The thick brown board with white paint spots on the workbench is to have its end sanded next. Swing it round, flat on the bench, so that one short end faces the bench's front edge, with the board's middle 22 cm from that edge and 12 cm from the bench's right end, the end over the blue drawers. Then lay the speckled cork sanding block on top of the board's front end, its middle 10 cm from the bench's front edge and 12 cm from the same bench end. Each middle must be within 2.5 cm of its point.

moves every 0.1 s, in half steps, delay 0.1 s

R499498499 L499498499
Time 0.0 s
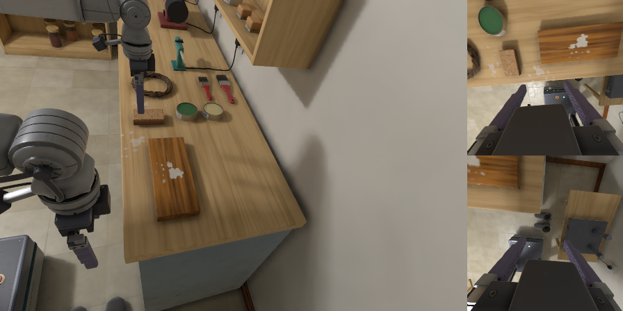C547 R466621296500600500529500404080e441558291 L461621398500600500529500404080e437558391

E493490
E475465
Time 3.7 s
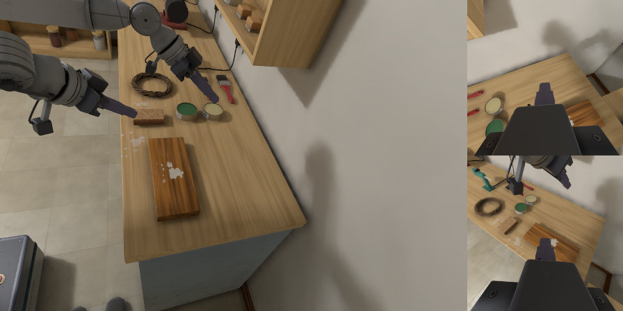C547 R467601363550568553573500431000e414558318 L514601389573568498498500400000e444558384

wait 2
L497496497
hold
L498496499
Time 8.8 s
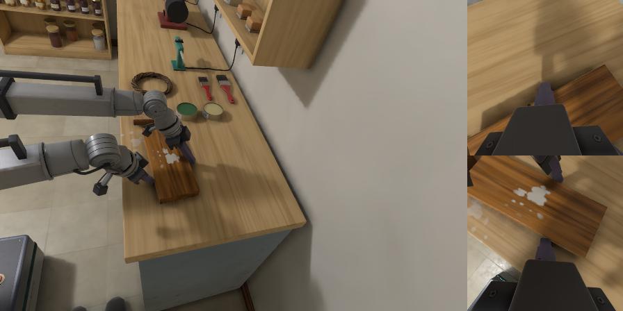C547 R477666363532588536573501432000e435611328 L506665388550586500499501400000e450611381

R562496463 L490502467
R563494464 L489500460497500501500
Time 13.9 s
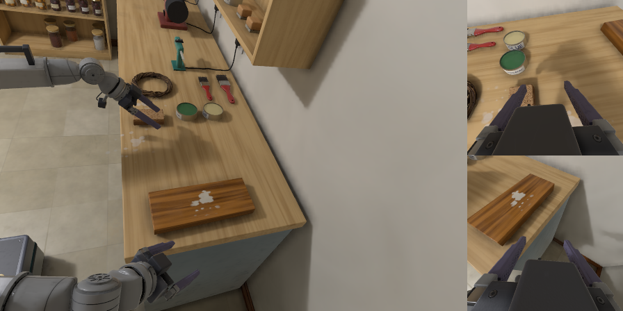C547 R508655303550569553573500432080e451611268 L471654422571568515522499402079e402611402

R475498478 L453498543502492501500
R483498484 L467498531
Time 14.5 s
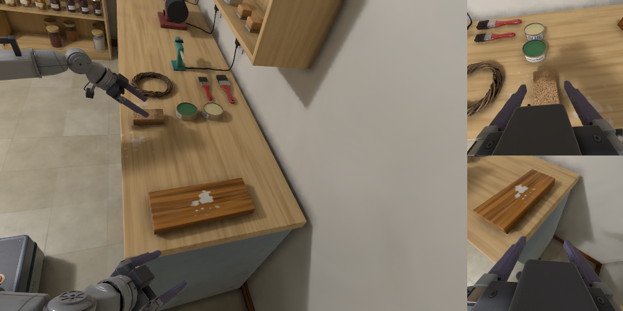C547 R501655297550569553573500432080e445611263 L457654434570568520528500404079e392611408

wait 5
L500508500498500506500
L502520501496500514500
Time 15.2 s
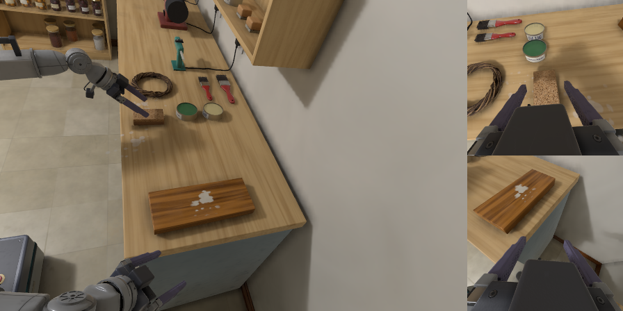C547 R501655297550569553573500432080e445611263 L457654434570568521528500404079e392611408

L506530502494500519500
L508534501494500524500
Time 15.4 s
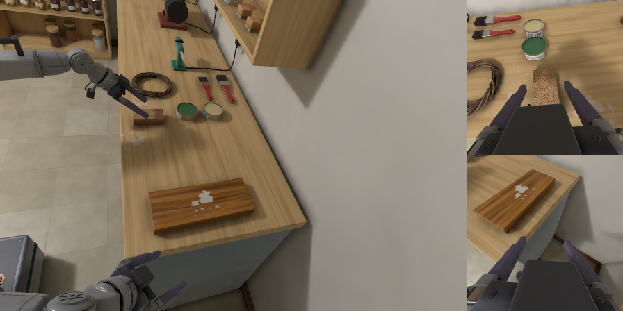C547 R501655297550569553573500432080e445611263 L458656434567572520528500404079e394611409

L508534501493500525500
L506532501491500525500
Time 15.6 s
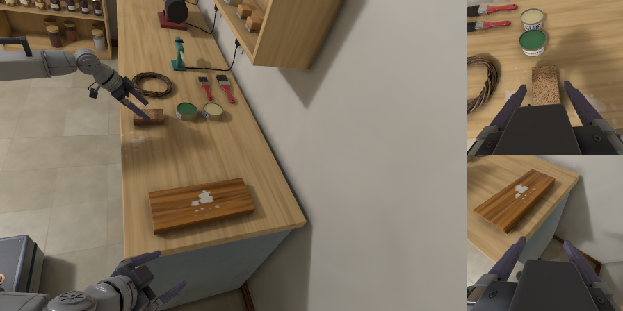C547 R501655297550569553573500432080e445611263 L459660434561577518528500404079e399611410

L504524502494500519500
L502516501496500514500
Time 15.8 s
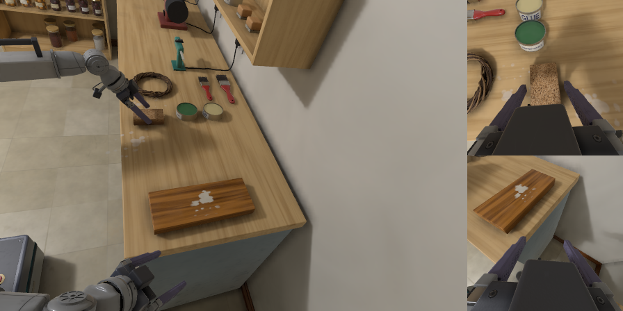C547 R501655297550569553573500432080e445611263 L459663434554583516528500404079e404611412

L500508500499500508500
hold
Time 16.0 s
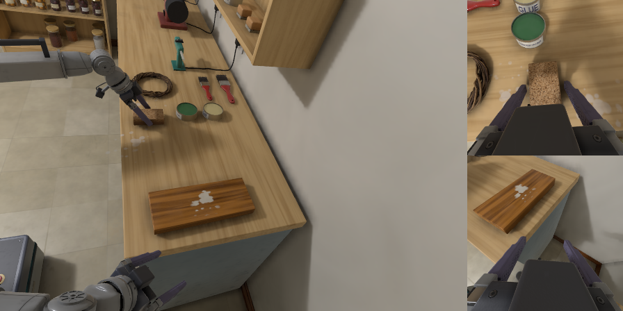C547 R501655297550569553573500432080e445611263 L460665435549586515528500404079e407611413

hold
L497498501500500500468
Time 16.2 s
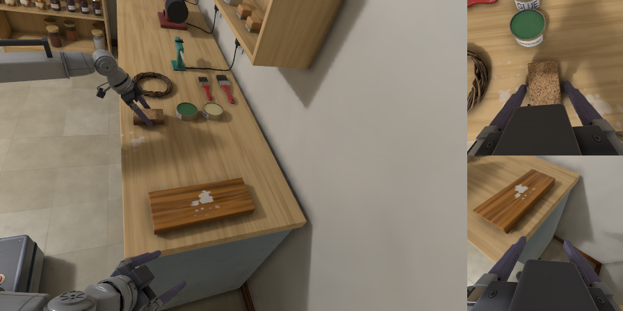C547 R501655297550569553573500432080e445611263 L460666435548587514528500404079e408611413

hold
L500498500
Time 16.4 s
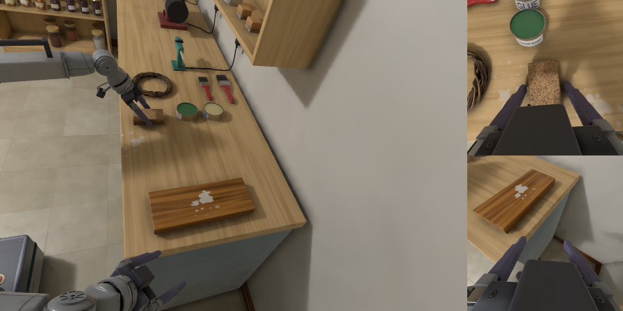C547 R501655297550569553573500432080e445611263 L460666435548587514528500404079e408611413

hold
hold
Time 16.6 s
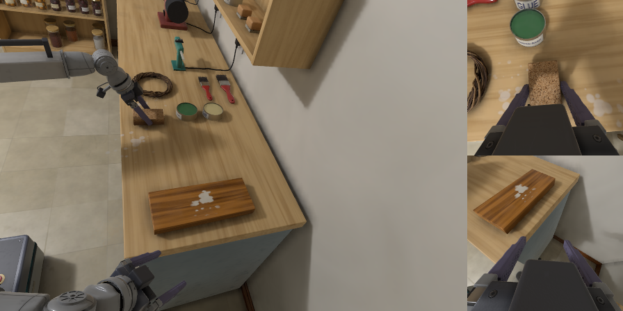C547 R501655297550569553573500432080e445611263 L460666435548587514528500404062e408611414

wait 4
R498496499 L498496499
R498486499e498490499 L498486499e497490501
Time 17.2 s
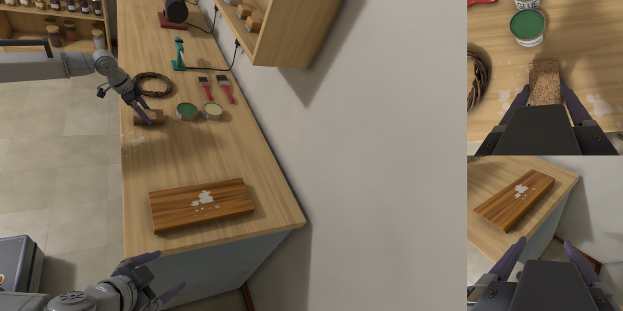C547 R501655297550569553573500432080e445611263 L460666435548587514528500404061e408611413

R498470499e498474499 L497472501e499474502
R498458499e500462500 L497460501e499462502
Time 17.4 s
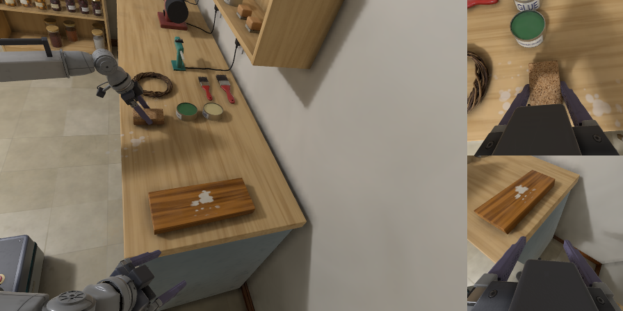C547 R501653297550569553573500432080e445611263 L460664435548587514528500404061e408611413

R498460499e500462500 L498460499e500462500
R498472499e500474500 L500472500e500474500
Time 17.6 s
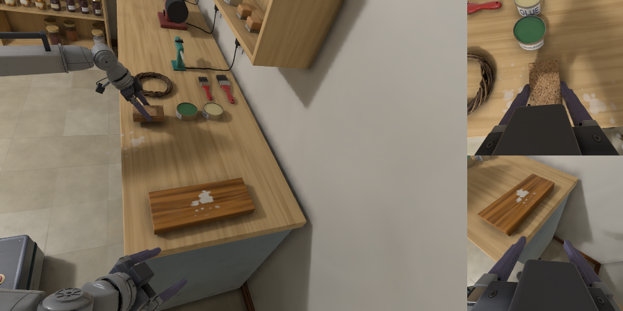C547 R501649297550569553573500432080e445607263 L460660435548587514528500404061e408607414

L500488500
hold
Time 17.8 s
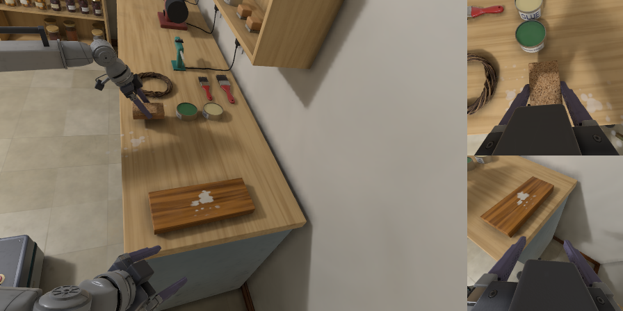C547 R501647296550569553573500432080e445604263 L460658435548587514528500404061e408604413

hold
L503492484501506494500
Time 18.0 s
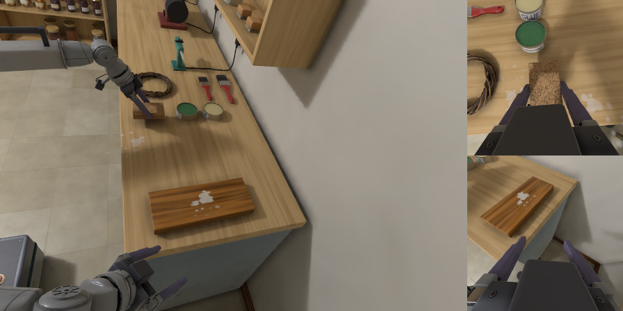C547 R501647297550569553573500432080e445604263 L460658435548587514528500404061e408604414

L508484466503514488500
L514480447505522485500
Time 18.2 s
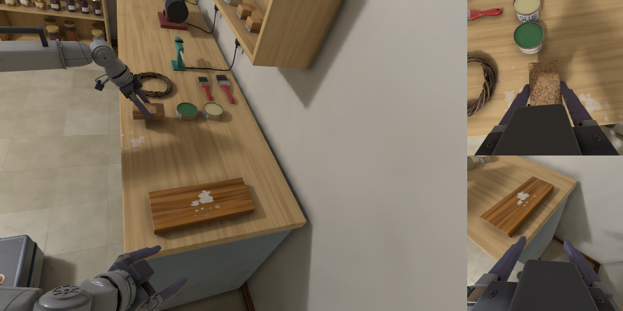C547 R501647297550569553573500432080e445604263 L461658433550585513526500403061e408604413

L519478436503528484500
L524478425501534483500
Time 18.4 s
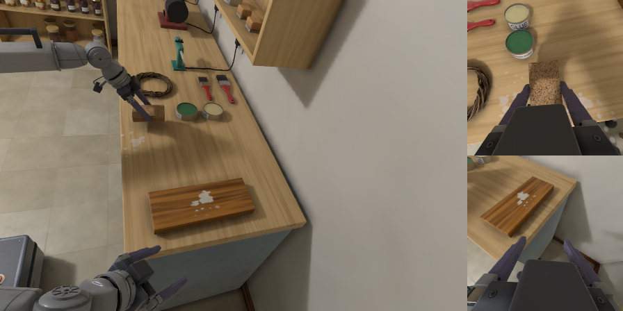C547 R501647297550569553573500432080e445604263 L462656427556582510517500402061e406604410

L523478421500536485500
L523480421499536487500
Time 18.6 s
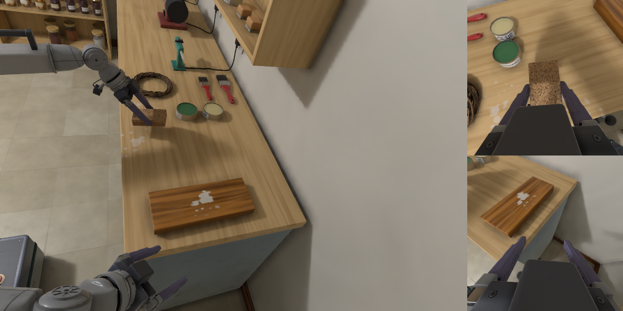C547 R501647297550569553573500432080e445604263 L465654419561579503505500400061e405604407

L523480421499538487500
L525482417498538488500
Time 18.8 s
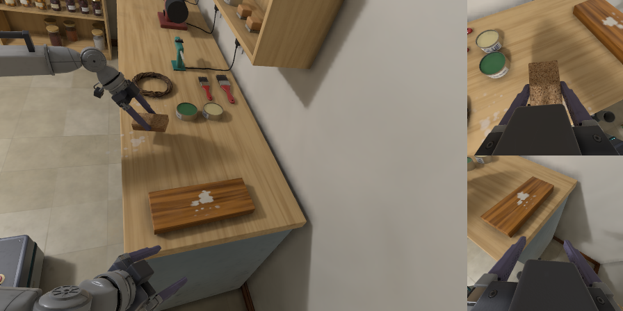C547 R501647297550569553573500432080e445604263 L467652411564576495492500400061e404604404

L525484417498538490500
L525486417497538492500
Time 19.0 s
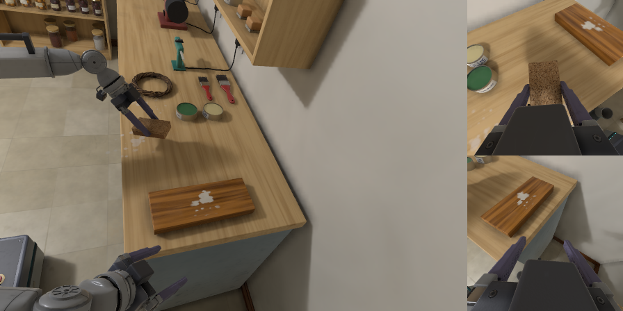C547 R501647297550569553573500432080e445604263 L470650403566574486479500402061e406604401

L526488415498538495500
L524490414498538495500
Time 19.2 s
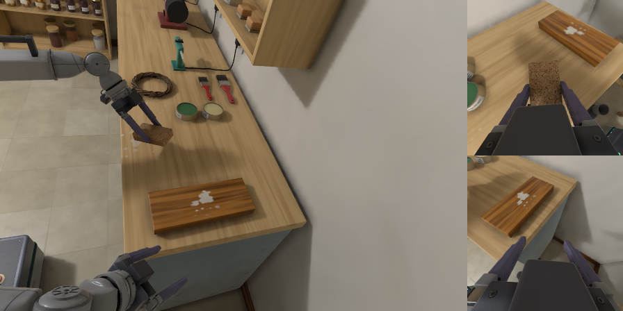C547 R501647297550569553573500432080e445604263 L473649394565572476466500406061e408604399

L524492414497540497500
L525494417498538499500
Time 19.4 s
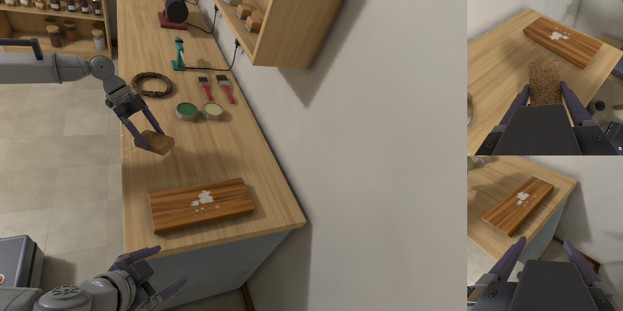C547 R501647297550569553573500432080e445604263 L475648385562571467453500412061e412604397

L525496417500538500500
L525498413500540500500
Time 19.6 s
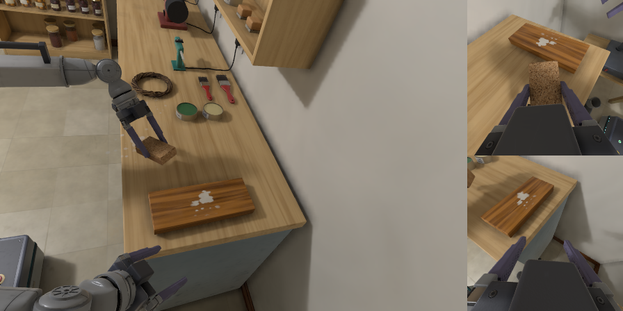C547 R501647297550569553573500432080e445604263 L478648377557571459442500419061e417604394

L526500415502538501500
L526504415503538503500
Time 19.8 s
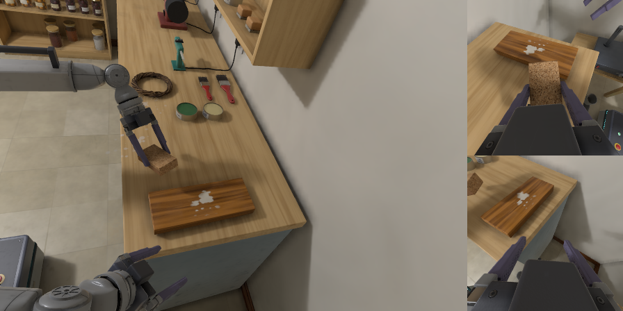C547 R501647297550569553573500432080e445604263 L481648367551571451431500428061e423604391

L524508419505538504500
L524510419507538505500
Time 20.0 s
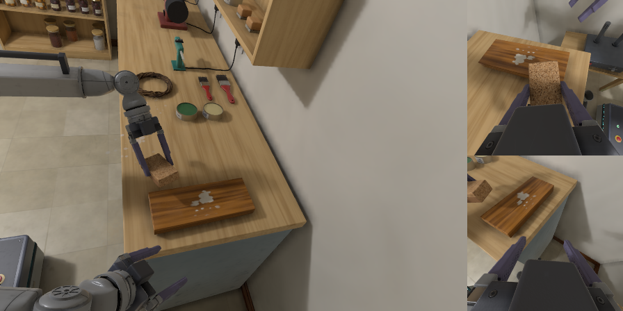C547 R501647297550569553573500432080e445604263 L483649361545572447424500435061e431604387

L523514421508536506500
L521518426514534508500
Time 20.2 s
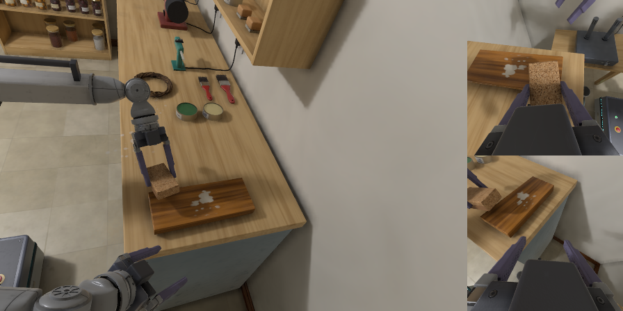C547 R501647296550569553573500432080e445604263 L486651351534575443414500449061e439604382

L517522435517528507500
L511524455518520508500
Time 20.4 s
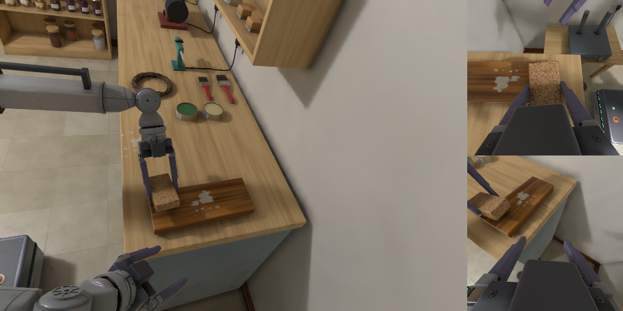C547 R501647296550569553573500432080e445604263 L489653343525578443408500460061e447604376

L506522476518510508500
L501516492515504505500
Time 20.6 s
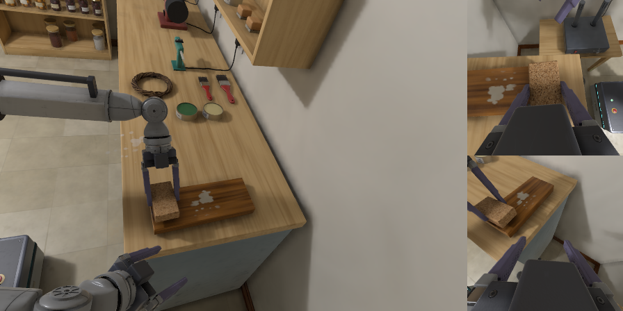C547 R501647296550569553573500432080e445604263 L490656339519583447406500465061e452604369

R499496502 L498510499512502503500
L497504501
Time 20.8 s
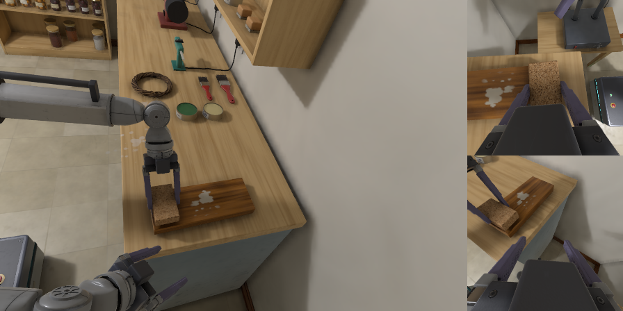C547 R501647296550569553573500432080e445604263 L490658338518585451406500467061e454604366

L499500502
hold
